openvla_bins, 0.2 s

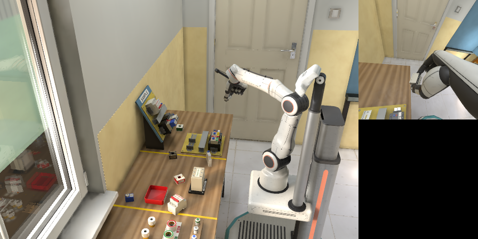R 314 -146 2144, -22 71 66, 57 -46 68, 20, tips 21 39 176, 21 96 178, 10 65 89, -15 61 79, -31 59 72. Camera 1215, -3 -87 -49

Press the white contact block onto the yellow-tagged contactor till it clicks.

125 131 121 113 162 168 9 128 128 128 128 128 128 128 128 128 128 128 128 128 128 128
